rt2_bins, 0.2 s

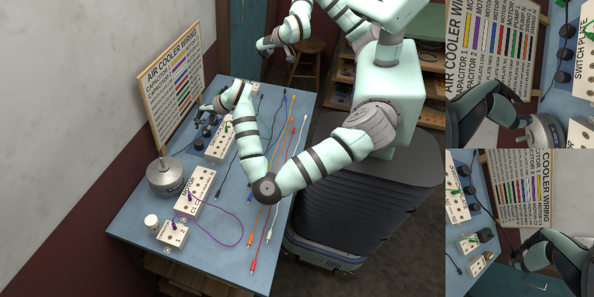R 453 -71 1081, 8 -58 -81, 99 12 1, 0, tips 13 31 105, 15 49 107, 6 38 52. L 579 251 951, 23 44 -87, -92 40 -4, 12, tips 12 -22 104, 13 -57 105, 5 -36 62. Base. Camera 259 848 1581, 25 -63 -74, -93 -36 -2

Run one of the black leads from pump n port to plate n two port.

0 106 123 131 129 128 128 255 128 128 128 128 128 128 128 128 128 145 126 115 139 125 109 217 128 128 128 128 128 128 128 128 128 128 128 128
